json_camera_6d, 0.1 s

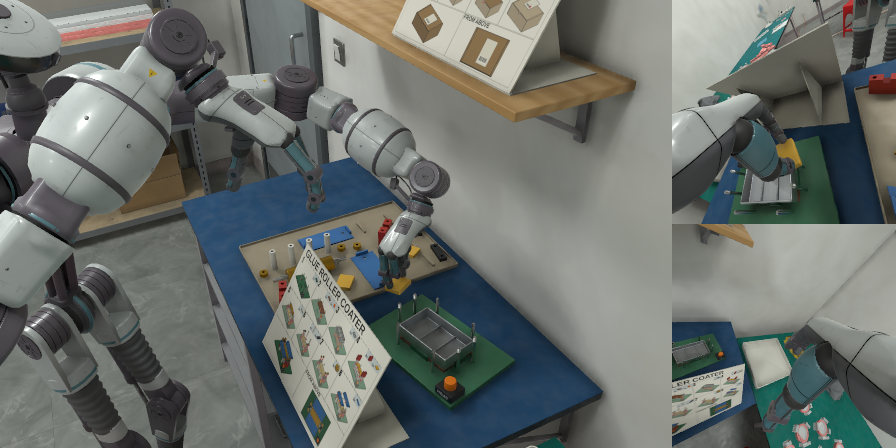R -96 -55 939, 6 83 56, 92 17 -34, 119, tips 21 -14 152, 30 130 154, 6 130 155. L 148 129 1496, 5 84 54, 59 -46 66, 17, tips 21 -33 153, 23 -85 155, 9 -55 79. Base. Camera 1118, -6 -83 -56
{"right": {"position": [-0.096, -0.055, 0.939], "rotation": [0.377, -0.538, 0.754, 0.924, 0.165, -0.344], "gripper": 0.119, "thumb": [0.021, -0.014, 0.152], "index": [0.030, 0.130, 0.154], "middle": [0.006, 0.130, 0.155]}, "left": {"position": [0.148, 0.129, 1.496], "rotation": [-0.802, -0.288, 0.523, 0.595, -0.464, 0.656], "gripper": 0.017, "thumb": [0.021, -0.033, 0.153], "index": [0.023, -0.085, 0.155], "middle": [0.009, -0.055, 0.079]}, "base": [0.000, 0.000, 0.000]}

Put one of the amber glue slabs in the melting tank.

{"right": {"position": [-0.097, -0.054, 0.939], "rotation": [0.377, -0.539, 0.753, 0.924, 0.167, -0.343], "gripper": 0.119, "thumb": [0.021, -0.014, 0.152], "index": [0.030, 0.130, 0.154], "middle": [0.006, 0.130, 0.155]}, "left": {"position": [0.184, 0.144, 1.476], "rotation": [-0.673, -0.378, 0.636, 0.738, -0.412, 0.535], "gripper": 0.002, "thumb": [0.023, -0.050, 0.149], "index": [0.025, -0.068, 0.151], "middle": [0.009, -0.055, 0.079]}, "base": [0.000, 0.000, 0.000]}
